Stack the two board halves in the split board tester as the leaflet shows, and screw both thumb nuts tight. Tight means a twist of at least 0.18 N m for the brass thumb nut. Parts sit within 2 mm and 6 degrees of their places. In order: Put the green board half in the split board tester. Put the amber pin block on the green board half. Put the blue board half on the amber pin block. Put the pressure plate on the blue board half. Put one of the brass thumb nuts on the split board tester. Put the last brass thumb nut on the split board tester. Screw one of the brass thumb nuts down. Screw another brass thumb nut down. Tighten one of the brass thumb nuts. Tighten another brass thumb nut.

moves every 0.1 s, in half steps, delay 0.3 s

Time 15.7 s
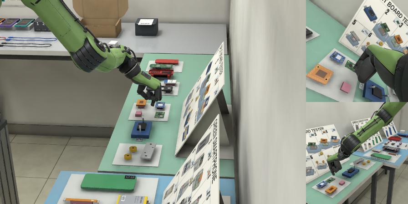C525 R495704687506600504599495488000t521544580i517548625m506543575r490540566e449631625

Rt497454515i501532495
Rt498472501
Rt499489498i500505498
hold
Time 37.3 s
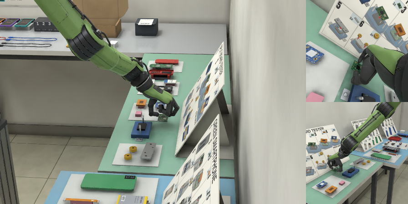C525 R505710670505600504599496486018t517523607i517570608m506544567r490541560e447621624

R499500502
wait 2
R493492496500500500500
R483486489
R470480480
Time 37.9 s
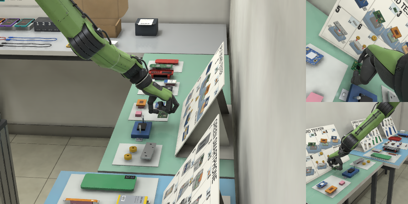C525 R505708670506600504599495486018t517523607i517570608m506544567r490541560e448619622

R459476475498500499500
R451476469497498501500
R444478465496496503500
R446480469496496503500
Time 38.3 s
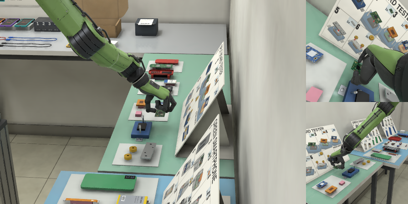C525 R503706669506600504599495486018t517523607i517570608m506544567r490541560e449617618

R454484475498498504500
R465490480498498504500
R478494487
R487498494
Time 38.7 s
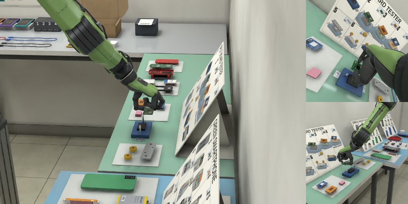C525 R491700661505600502599495488018t517523607i517570608m506544567r490541560e450610608

hold
hold
hold
hold
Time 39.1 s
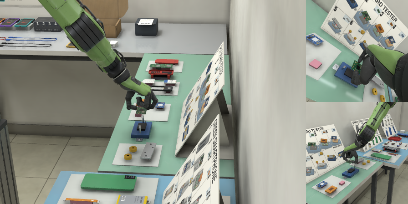C525 R486698658504600501599497489018t517523607i517570608m506544567r490541560e450607604

R500510500e500510500
R500526500e500526500
R499540502e500540500
R499544502e500544500
R498538499e501540498
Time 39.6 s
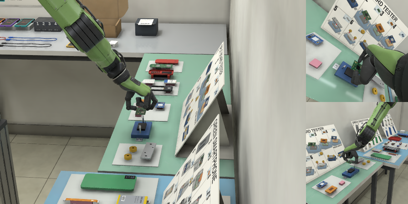C525 R486699658503600501599497489018t517523607i517570608m506544567r490541560e450608604

R498524499e501524498
hold
hold
hold
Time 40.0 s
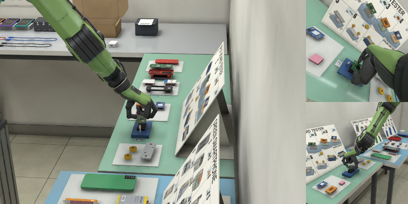C525 R486707658503600501599497489018t517523607i517570608m506544567r490541560e450617604

hold
hold
hold
R502502501
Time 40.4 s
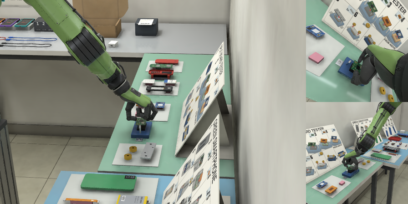C525 R486709658503600501599497489018t517523607i517570608m506544567r490541560e450618604

hold
R500502500
R500502500
R500504500
R498504499500498500500
hold
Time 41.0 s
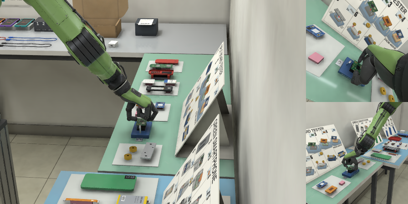C525 R486709658503600501599497489018t517523607i517570608m506544567r490541560e450619605

R500502500500500500500
R500504500
R500506500
R500506500
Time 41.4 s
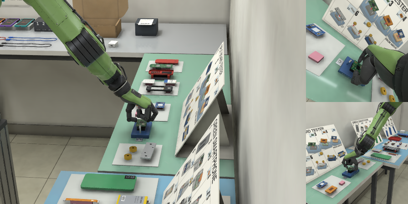C525 R486710658503600501599497490018t517523607i517570608m506544567r490541560e449619604

R500506500500500500500
R499506502
R499508502501500503500
R500508500
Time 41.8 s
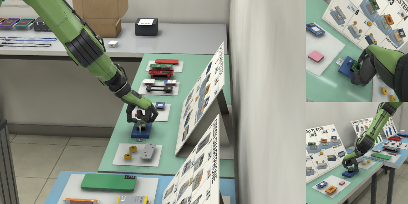C525 R486711658502600501599498490018t517523607i517570608m506544567r490541560e449620605

R500504500
R500502500
R500502500
hold
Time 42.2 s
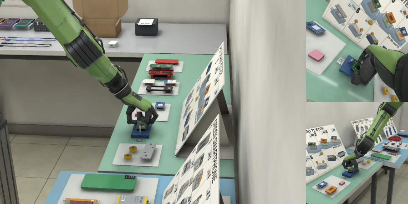C525 R486712658501600501599499490018t517523607i517570608m506544567r490541560e448621605

hold
Rt500501500i500498499
Rt500501500i500499500
Rt500498500i500501500
Rt500496500i500504500
Rt498494501i499506500
Rt499494500i499506500m500500503r500499503
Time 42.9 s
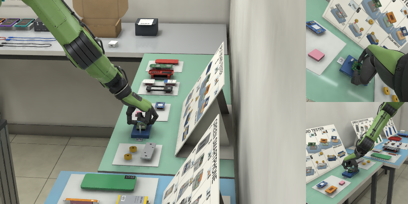C525 R486713658501600501599499490018t517524606i517570607m506544567r490541560e448621605

Rm500500505r500499504
Rm500500505r500499505
R500498500m500500504
R502498501
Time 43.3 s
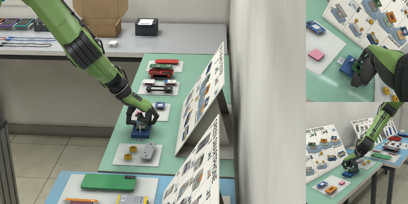C525 R486713658501600501599499490026t515518607i516575607m506544568r490541561e448621605

R503490499499500497500r500500501
R501478498
R498468499500500496500
R498460504501500494500
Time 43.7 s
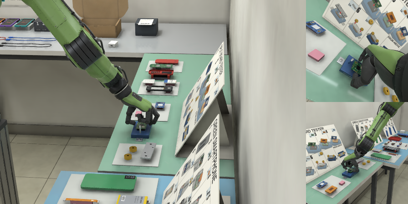C525 R486713658501600501599499490029t516516607i516577607m506544573r490540565e448621605

R497460510501500494500
R498470517504500496500
R500482518505500498500
R499492511
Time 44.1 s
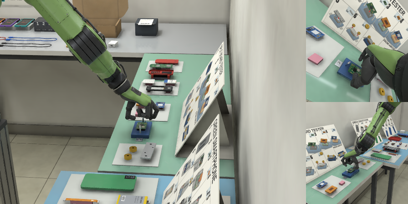C525 R486706658505600501599495490029t516516607i516577607m506544574r490540566e451616604

hold
hold
hold
Rt500500501i500501502m500500501
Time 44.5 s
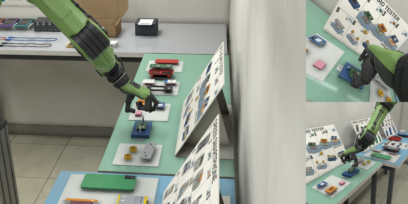C525 R486702661507600504599493490029t516516607i516577607m506544574r490540566e454614604

Rt501496507i500506509m499500510
Rt504488514i502517516m499511532
Rt499478515i504524514m499540547
Rt497477509i505517507m501553539
Rt498484503i506509501m501545518
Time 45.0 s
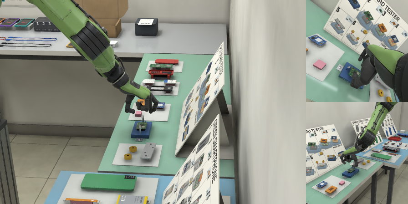C525 R486702661507600504599494490033t516514611i516582614m506543580r490540566e453614604

Rt499493500i504504500m501529503
Rt500498499
hold
R499496506t500503501i500499501m500499500
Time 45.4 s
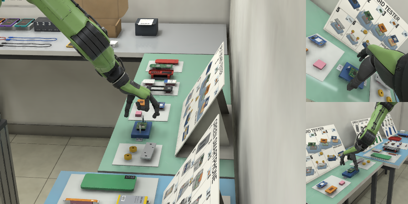C525 R486702661507600504599494490096t515489623i522604625m506596626r490540566e453614604

R499488520499500497500t500503501i500499500
R498480535t500508502i500495501m500496500
R495474551499500497500i501494501m500496500
R495468564t500511500i501487500m500489499
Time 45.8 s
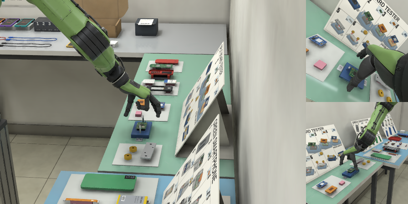C525 R486701662507600504599493490096t515490624i523604625m506605626r490540566e453614604

R495462576501500498500t500510500i500489500m500489500
R495458582t500509499i500490499m500488500
R495456585500502500500t500510500i500489500m500488501
R495456585499502502500t500511500i500489500m500488500
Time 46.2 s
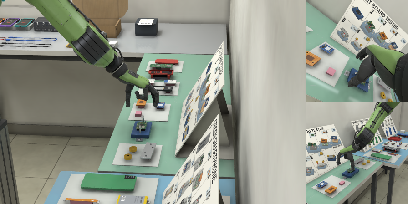C525 R485695674509600503599491490079t515500625i524592626m506596625r490540566e453619610

R495456585500500504500t500504500i500495500m500495500
R496458579500500504500t500503500i500496500m500495500
R495464569502500505500t500502500i500498500m500497500
R495472554502500505500t500503500
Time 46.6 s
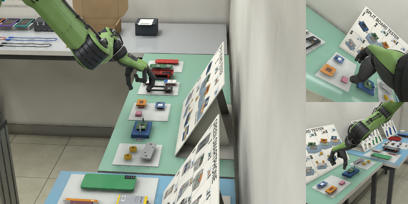C525 R484686692509600503599492489053t515513625i524579625m506581626r490540566e451628622

R498478539i500498500m500498500
R499486524501500503500t500505499i500497499m500497499r500501498
R499494511t500501500i500501500m500500499r500500501
Ri500501500m500501500r500500501
